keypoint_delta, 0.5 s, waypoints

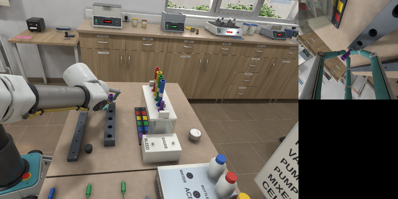R -132 458 657, 15 70 70, -92 36 -17, 17, tips 0 -15 200, 12 7 199, -13 8 199. Base. Camera 526, 6 55 83, 100 -10 0

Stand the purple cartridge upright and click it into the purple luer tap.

R500508500496502500504499501t500501500i500499500m501499500 B500500500
